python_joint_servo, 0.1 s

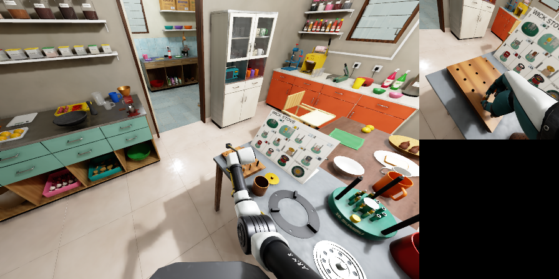R joints 34 -7 60 -23 -59 47, 646 -197 71, 12 17 -98, 81 -58 0, 5, tips 15 33 124, 16 61 125, 6 44 74, -10 40 66, -21 39 59. Torso joints 413. Base. Head -1 39. Camera 82 -4 727, 77 -1 -64, -2 -100 0
arm.servo_j([0.601, -0.122, 1.044, -0.402, -1.025, 0.826])
arm.gripper.move(0.005)
arm.move_thumb(0.015, 0.033, 0.124)
arm.move_index(0.016, 0.061, 0.125)
arm.move_middle(0.006, 0.044, 0.074)
arm.move_ring(-0.010, 0.040, 0.066)
arm.move_little(-0.021, 0.039, 0.059)
torso.move(0.413)
base.move(0.000, 0.000, 0.000)
head.move(-0.015, 0.681)

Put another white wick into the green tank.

arm.servo_j([0.600, -0.122, 1.045, -0.402, -1.025, 0.826])
arm.gripper.move(0.000)
arm.move_thumb(0.015, 0.035, 0.124)
arm.move_index(0.016, 0.057, 0.125)
arm.move_ring(-0.010, 0.041, 0.065)
